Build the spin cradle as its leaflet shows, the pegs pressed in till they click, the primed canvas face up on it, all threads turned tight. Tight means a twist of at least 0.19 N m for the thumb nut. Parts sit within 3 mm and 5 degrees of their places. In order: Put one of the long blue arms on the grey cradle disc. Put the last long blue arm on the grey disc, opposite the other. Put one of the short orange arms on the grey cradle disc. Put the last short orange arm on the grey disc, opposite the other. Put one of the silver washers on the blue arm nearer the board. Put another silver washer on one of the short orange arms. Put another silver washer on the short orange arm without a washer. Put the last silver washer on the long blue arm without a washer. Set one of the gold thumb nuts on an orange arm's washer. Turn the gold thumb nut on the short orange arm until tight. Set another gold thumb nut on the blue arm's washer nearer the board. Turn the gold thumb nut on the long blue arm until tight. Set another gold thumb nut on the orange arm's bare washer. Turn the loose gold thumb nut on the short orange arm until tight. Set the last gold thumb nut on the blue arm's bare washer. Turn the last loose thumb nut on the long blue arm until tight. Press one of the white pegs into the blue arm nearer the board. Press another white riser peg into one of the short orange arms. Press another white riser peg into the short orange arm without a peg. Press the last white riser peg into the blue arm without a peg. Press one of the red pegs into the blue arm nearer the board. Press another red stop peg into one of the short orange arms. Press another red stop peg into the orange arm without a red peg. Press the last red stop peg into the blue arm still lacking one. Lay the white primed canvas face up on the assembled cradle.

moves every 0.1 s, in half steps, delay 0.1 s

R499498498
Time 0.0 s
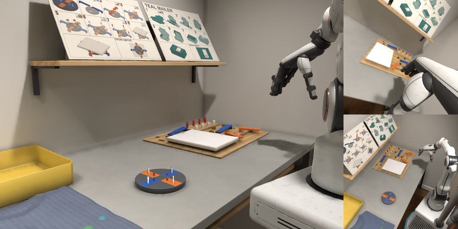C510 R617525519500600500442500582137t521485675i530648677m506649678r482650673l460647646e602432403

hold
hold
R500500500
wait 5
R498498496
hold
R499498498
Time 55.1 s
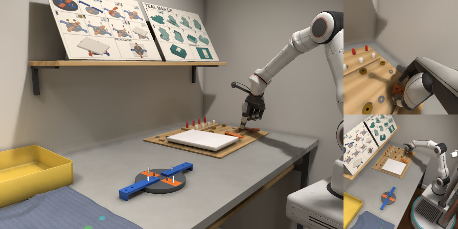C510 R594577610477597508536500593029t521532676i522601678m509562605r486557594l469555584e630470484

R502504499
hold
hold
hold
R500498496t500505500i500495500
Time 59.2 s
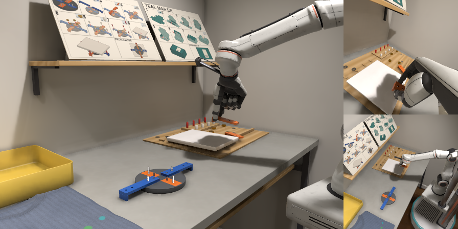C510 R546550529478596516551497586010t522545675i523589677m509564589r486561579l469559572e639461448

R437498392496504500500
R437502392496504502500
R437506392496504502500
R437508392498506501500
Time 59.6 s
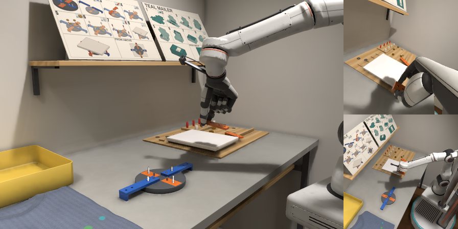C510 R532549505478596516555498584010t522545675i523589677m509564589r486561579l469559572e632462449

R437510392498506501500
R437514391496504502500
R438514394496504502500
R438514394498506501500
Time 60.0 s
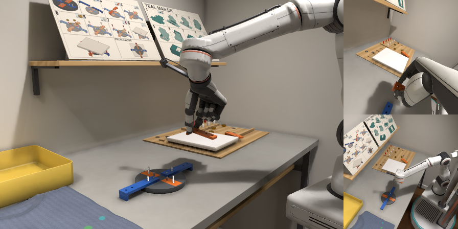C510 R518552481479596518559498581010t522545675i523589677m509564589r486561579l469559572e618465446

R438514394498506501500
R437516392498504501500
R442516397498504501500
R450526415499504503500t507540484
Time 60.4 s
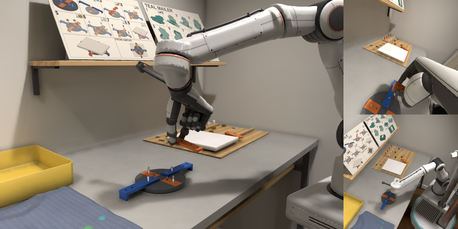C510 R502555455480596519563498578010t522545675i523589677m509564589r486561579l469559572e597474436

R463538436
R479540466496500502500
R492532488496500502500
R500518500
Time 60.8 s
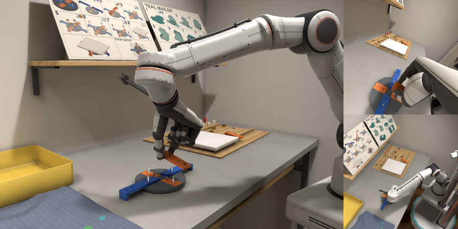C510 R497562446480596519564498577010t524545676i523589677m509564589r486561579l469559572e590479432

R503506501
hold
hold
hold
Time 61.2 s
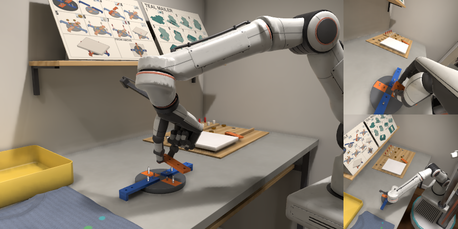C510 R497564446479596519564499577010t524545676i523589677m509564589r486561579l469559572e590480432

hold
hold
R502498504
hold
R503498501t503540484
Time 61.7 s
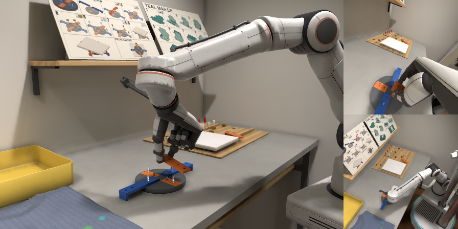C510 R497564447479596518564499577010t524545676i523589677m509564589r486561579l469559572e590480432

hold
hold
hold
hold
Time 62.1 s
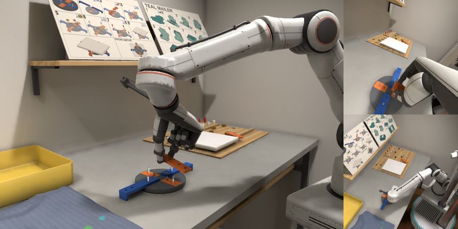C510 R497564447479596518564499577010t523545676i523589677m509564589r486561579l469559572e590480432

hold
R491498509
R478498519500498500500
R463500533
R450498544
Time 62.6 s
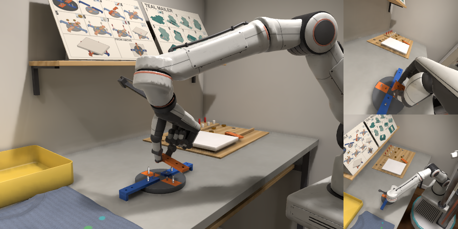C510 R494564448479596518564499577010t523545676i523589677m509564589r486561579l469559572e588481433

R437498554498496501500
R432498557
R440498551499496503500
R453500540
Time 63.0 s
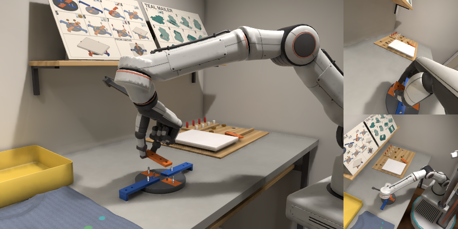C510 R481564460480596517562499578010t523545676i523589677m509564589r486561579l469559572e578489436

R469502528502498504500
R481504516502498504500
R491508509
R495512507
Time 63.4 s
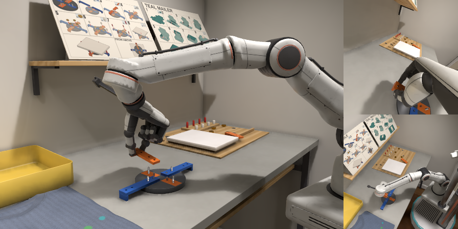C510 R473566466478596517561500579010t523545676i523589677m509564589r486561579l469559572e572495438

R497516504
R500514500
R502508499
hold
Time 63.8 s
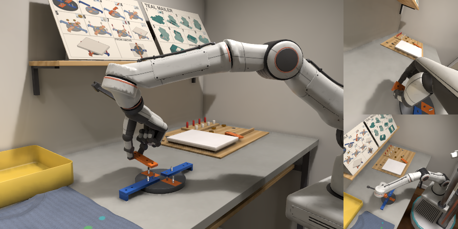C510 R472569467478596517561500579010t523545676i523589677m509564589r486561579l469559572e572496439

hold
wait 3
R504496498
hold
hold
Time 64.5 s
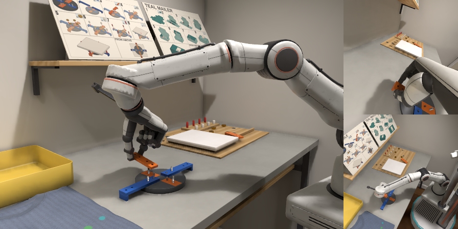C510 R472569467478596517561500579010t523545676i523589677m509564589r486561579l469559572e572496438

hold
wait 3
R504498500
R505500502500502500500
R505502502500504500500
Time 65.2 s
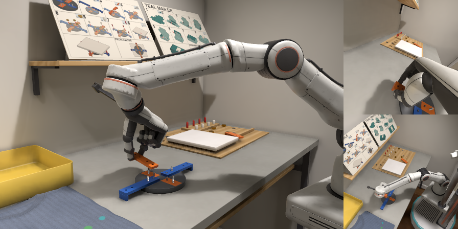C510 R472569467478596517561500579010t523545676i523589677m509564589r486561579l469559572e572496439

R505504502500506500500
R507502501
R505502502
R505502502
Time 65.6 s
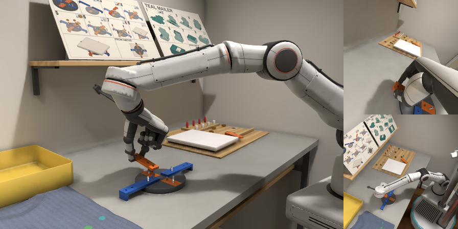C510 R473571468478596518564500577010t523545676i523589677m509564589r486561579l469559572e572496439

R505502502
R505502502
R504506500
R503508501
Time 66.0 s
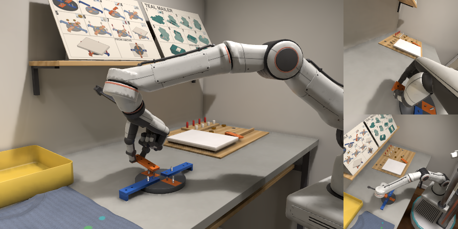C510 R473572468478596518563500577010t523545676i523589677m509564589r486561579l469559572e572496439

R503508501
R503508501
R502508499
R502508499
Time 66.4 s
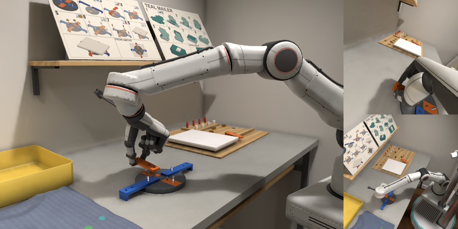C510 R473574468478596518563500577010t523545676i523589677m509564589r486561579l469559572e571497439

R502508499
R504508498
R504508498
R502508499
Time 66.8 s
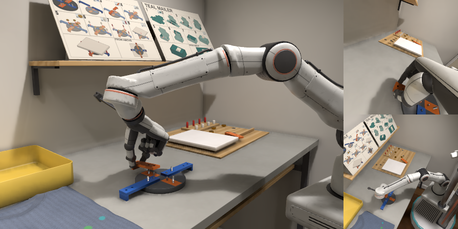C510 R473576468479596518564500577010t523545675i523589677m509564589r486561579l469559572e571497439

R503508501
R503508501
R503508501
R503508501t503539484i506460482
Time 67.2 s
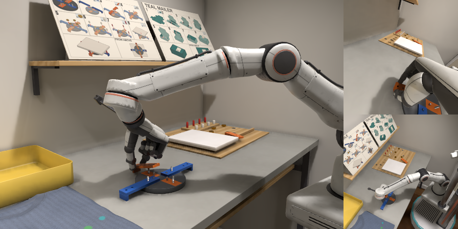C510 R473578468479596518563500577010t523545675i523589677m509564589r486561579l469559572e571498439

R501508502
R500508500
R502510499
R503512501
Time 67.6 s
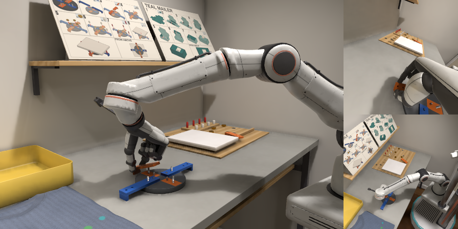C510 R473580468478596518564500577010t522545675i525589678m509564589r486561579l469559572e570498439

R503496501
hold
hold
Rt506539484
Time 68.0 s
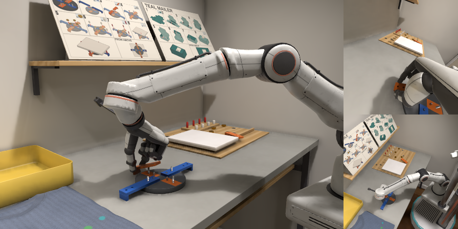C510 R473579468479596518564500577010t521545675i525589678m509564589r486561579l469559572e570498439

hold
hold
R502486499
R502472499t507539484
R502466499
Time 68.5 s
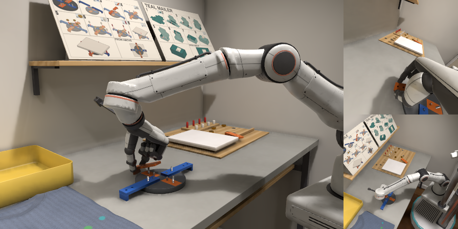C510 R473578468479596518564500577010t521545675i525589678m509564589r486561579l469559572e571497439

R502470499
R502480499
Rt508539484i504460482
hold
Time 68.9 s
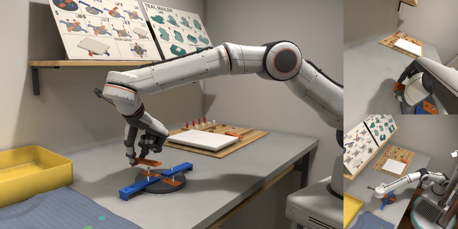C510 R473573468479596518563500577010t521545675i525589678m509564589r486561579l469559572e571497439

R503498501
hold
R503496501
hold
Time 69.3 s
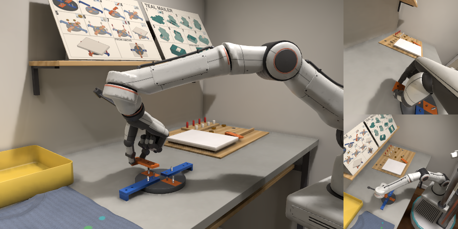C510 R473573468478596518563500577010t524545676i523589677m509564589r486561579l469559572e571497439

hold
hold
R502498499502498499500
R499500498502494499500
R499502498502492499500
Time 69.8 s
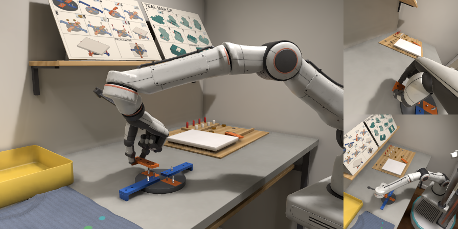C510 R473573468479596518563499578010t524545676i523589677m509564589r486561579l469559572e571497439

R501502502
R504502503
R505502502
R504502500t503539484
